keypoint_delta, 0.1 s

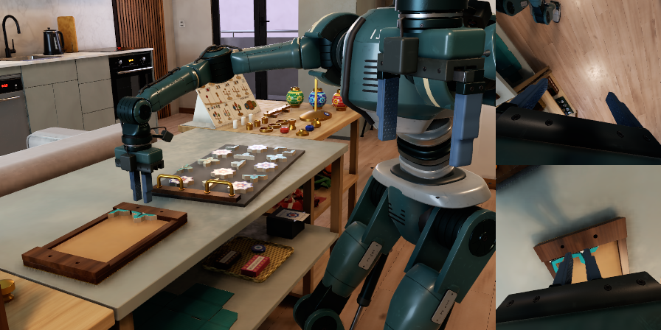R -264 414 1126, 0 100 1, 86 0 -52, 22. L 187 141 538, 0 100 0, 36 0 -93, 110. Base. Camera 479, -1 29 96, 100 3 0

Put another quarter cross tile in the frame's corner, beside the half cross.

R518487558507500502494500498 L500499500
